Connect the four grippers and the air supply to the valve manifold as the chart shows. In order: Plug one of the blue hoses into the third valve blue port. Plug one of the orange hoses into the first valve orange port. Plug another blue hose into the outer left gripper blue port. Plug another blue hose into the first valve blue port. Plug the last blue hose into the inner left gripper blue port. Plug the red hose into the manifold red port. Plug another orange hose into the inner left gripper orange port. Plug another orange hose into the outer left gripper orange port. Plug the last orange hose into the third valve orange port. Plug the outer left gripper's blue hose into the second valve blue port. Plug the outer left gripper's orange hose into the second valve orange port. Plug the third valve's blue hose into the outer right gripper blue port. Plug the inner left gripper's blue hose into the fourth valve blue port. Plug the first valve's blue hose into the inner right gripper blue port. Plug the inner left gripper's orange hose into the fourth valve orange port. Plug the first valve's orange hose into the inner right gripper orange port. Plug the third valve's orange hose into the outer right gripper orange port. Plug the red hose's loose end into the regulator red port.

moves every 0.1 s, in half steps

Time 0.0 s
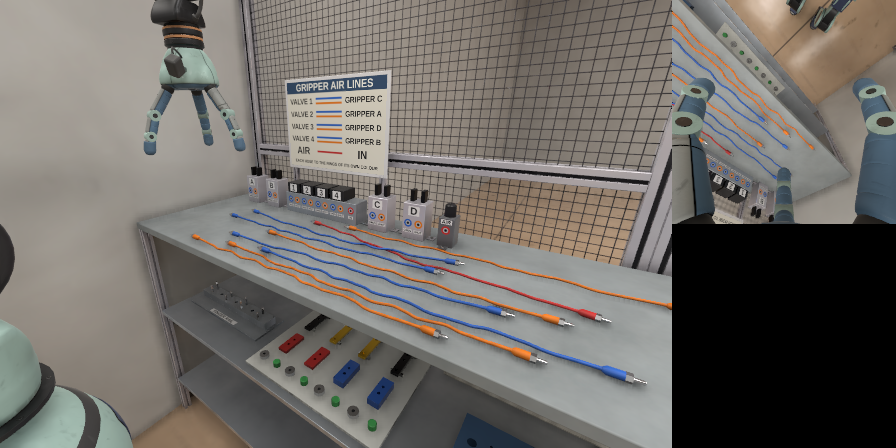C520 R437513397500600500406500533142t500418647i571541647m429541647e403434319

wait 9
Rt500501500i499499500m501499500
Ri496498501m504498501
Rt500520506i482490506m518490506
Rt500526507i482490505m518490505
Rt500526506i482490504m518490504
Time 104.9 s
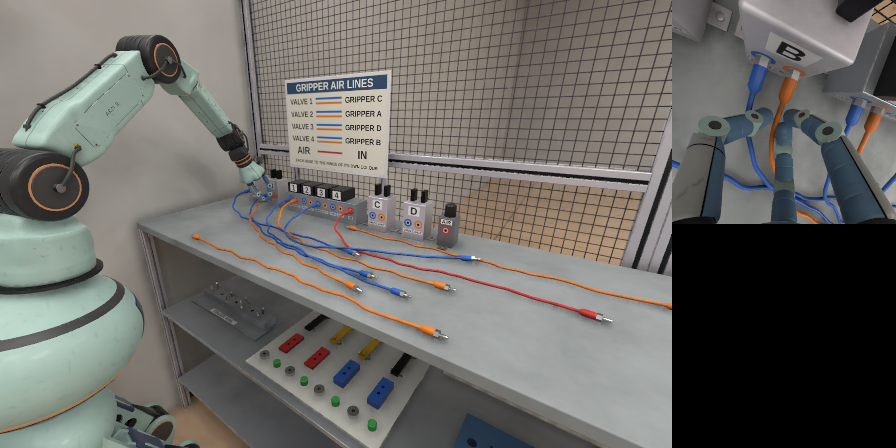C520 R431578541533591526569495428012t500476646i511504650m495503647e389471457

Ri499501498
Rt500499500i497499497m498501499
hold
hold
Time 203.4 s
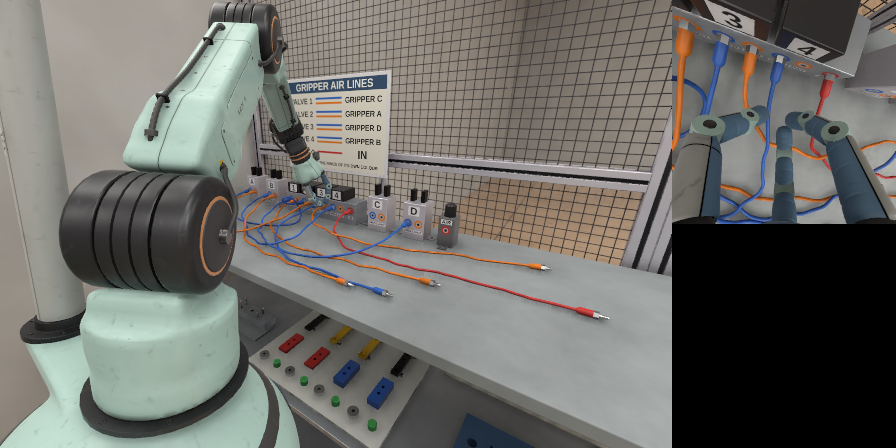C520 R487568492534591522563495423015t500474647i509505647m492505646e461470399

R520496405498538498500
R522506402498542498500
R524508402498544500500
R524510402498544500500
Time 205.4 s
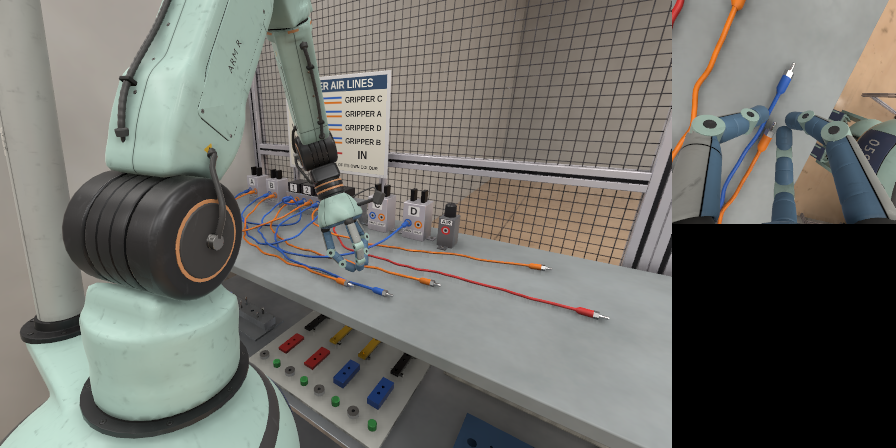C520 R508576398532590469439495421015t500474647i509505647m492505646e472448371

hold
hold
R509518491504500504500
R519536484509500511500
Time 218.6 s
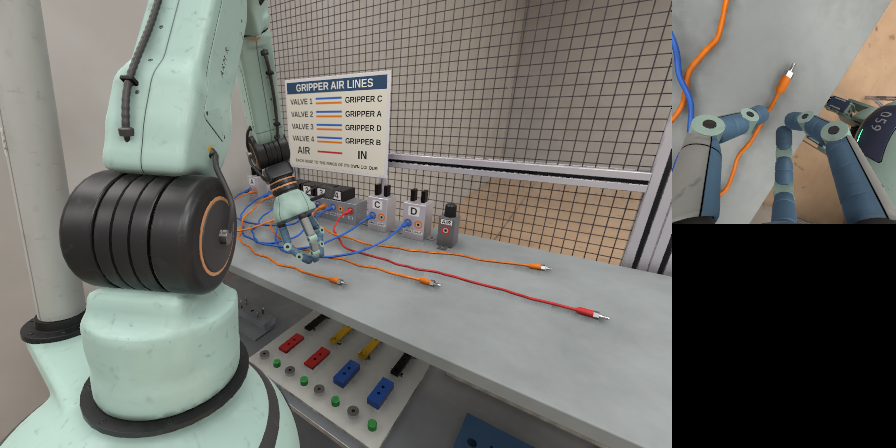C520 R484576409535590473448495415015t500473647i509505647m492505647e462449375

hold
R502504500500500502500
R510518495503502506500
R521534490507506511500
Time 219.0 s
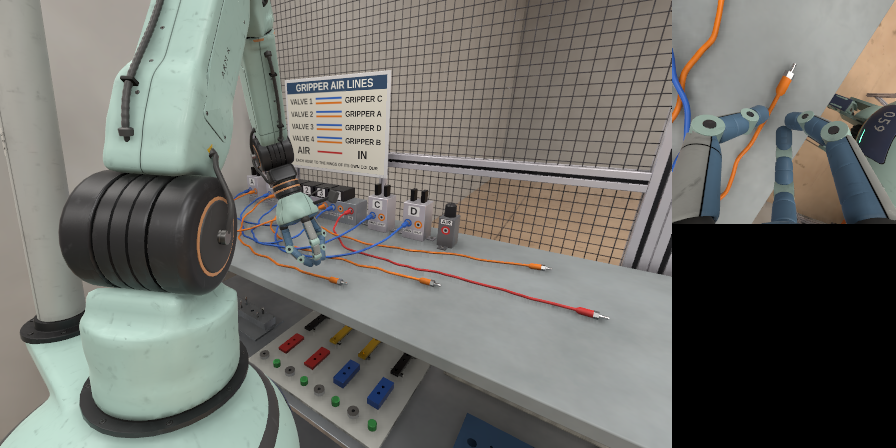C520 R486579408532591474446495416015t500473647i509505647m492505647e463449376

R523542488507506511500
R517542491505504508500
R508534497503502506500
R502528498
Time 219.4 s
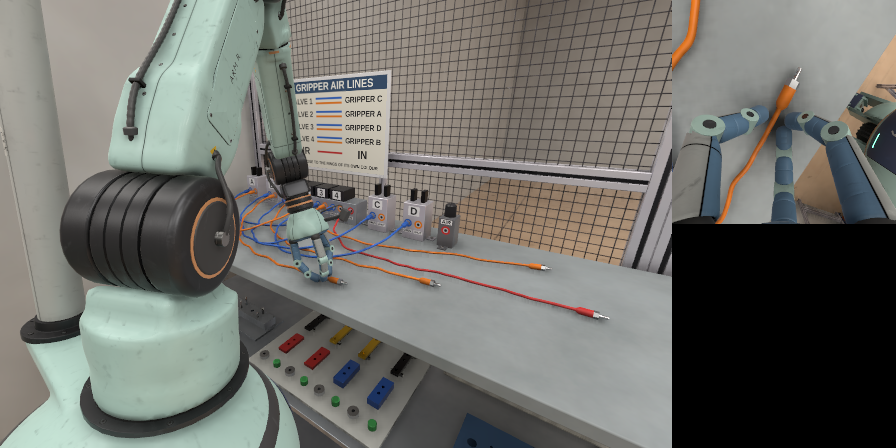C520 R489587407526594477444495417015t500474646i509505647m492505646e467452379

R500516500
R500510498
Rt500499501m497501502
Rt500499502m495501503
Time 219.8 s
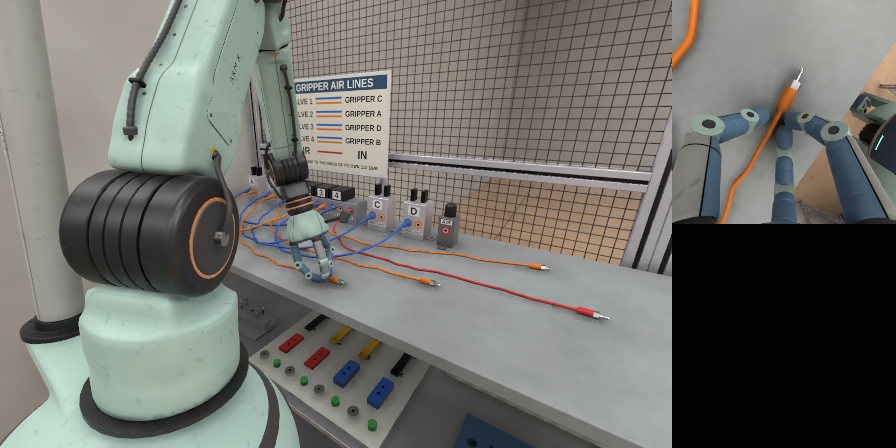C520 R489588407526594478444496417013t500474646i509505647m493505646e467452380

Rt500503501i495498500m502498501
Rt500504501m503498501
Rt500505500
Rt500505500i496498499m502498500
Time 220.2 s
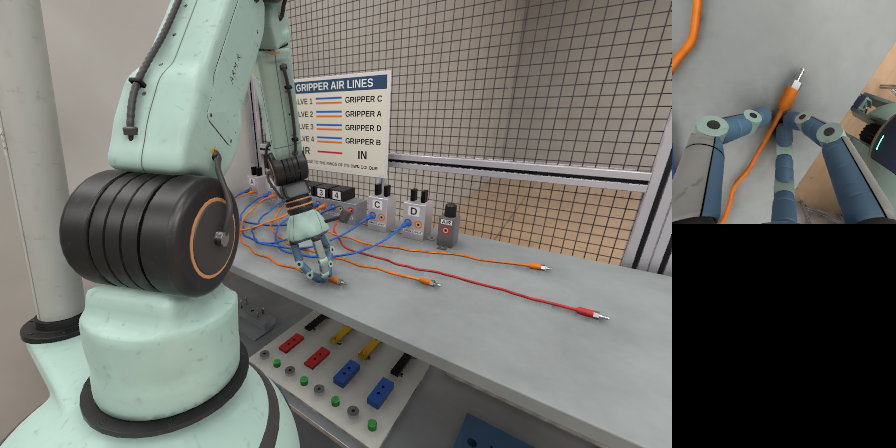C520 R489587407526594478444496417010t500476647i508504648m495504647e467452379

Rt500505500
Rt500505500
Rt500505500
Rt500505500i492497498m504497500
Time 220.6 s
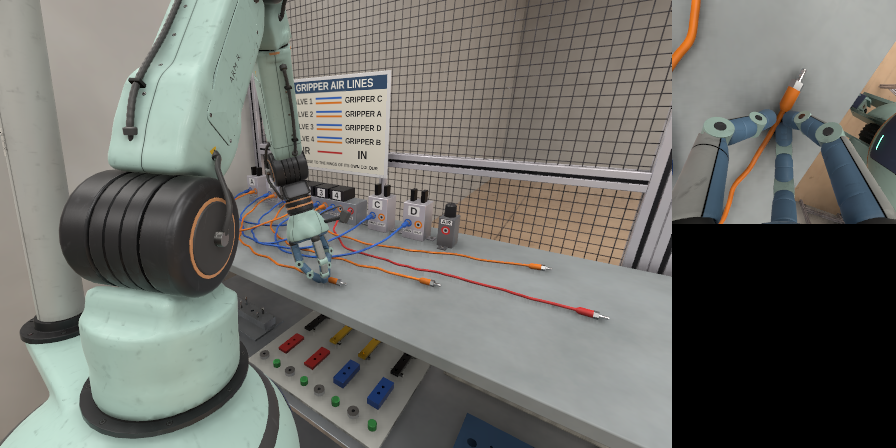C520 R489587407526594478444496417005t500482646i508503649m496503647e467452379

Rt500504500
Rt500505500
Rt500506500
hold
Rt500507497i485494492m510494494
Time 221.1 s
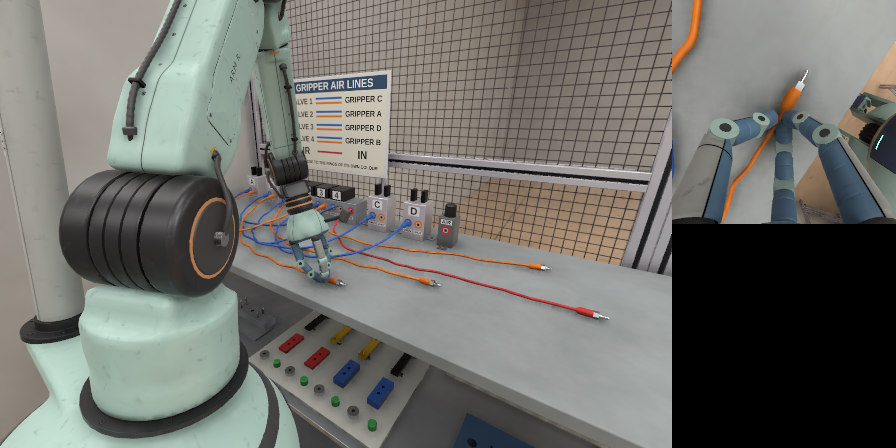C520 R489587407526594478444496417003t500484648i508503650m497502648e467452379

R500508496t500518490i472486480m523486483
R500502496t500527483i462480466m533481469
R500492498t500528482i460480463m535480466
R500482500
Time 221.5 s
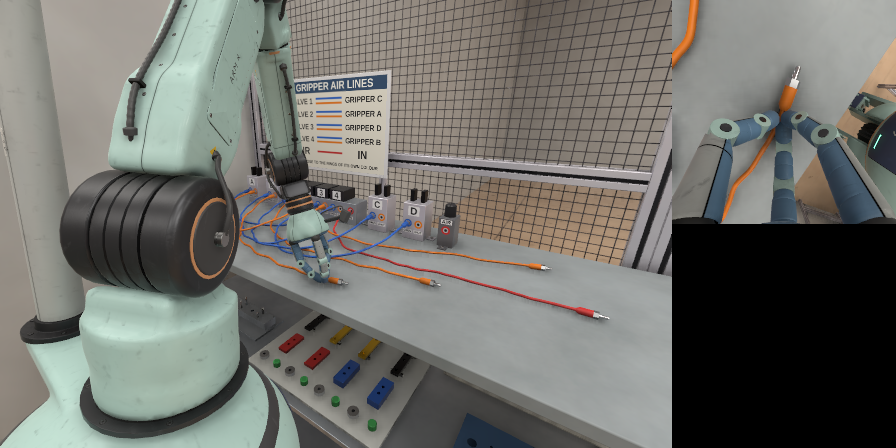C520 R489587407526594477444495417000t500486647i507501649m497501647e467452379

R500472500t500523487i466483472m529484475
R500466500t500517491i473487480m522488483
R500464500t500514493i476489484m519489486
R500468500
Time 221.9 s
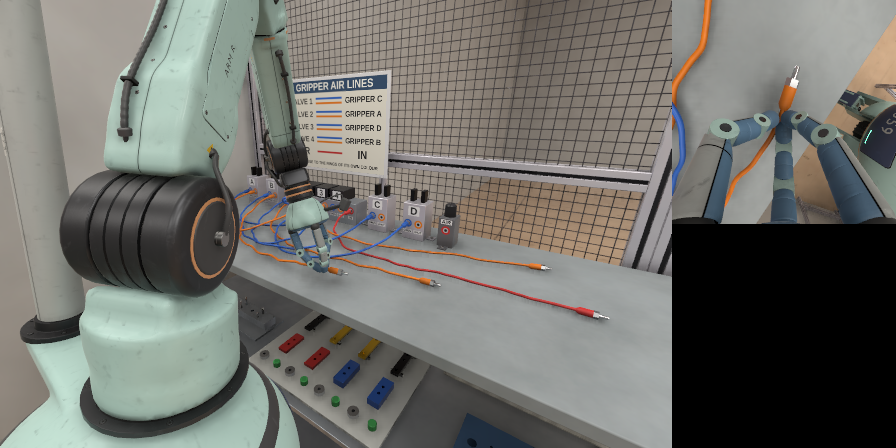C520 R488580407526594477444495417001t500485647i507501649m497501648e466448373

R500480500t500514493
hold
hold
hold
